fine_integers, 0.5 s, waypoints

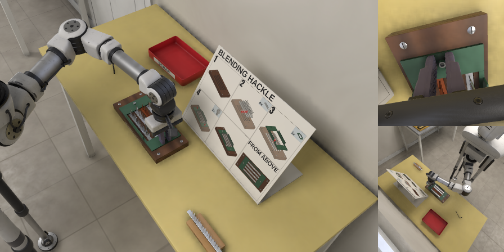R 658 -177 41, 0 1 -100, -100 0 0, 14. Base. Camera 298 -818 1008, 37 51 -78, 81 -58 0
65836,-17729,4117,-22128,22208,188,1381,0,0,0

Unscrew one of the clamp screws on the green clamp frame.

66428,-16759,4016,-22114,22238,107,1340,27,-14,-3
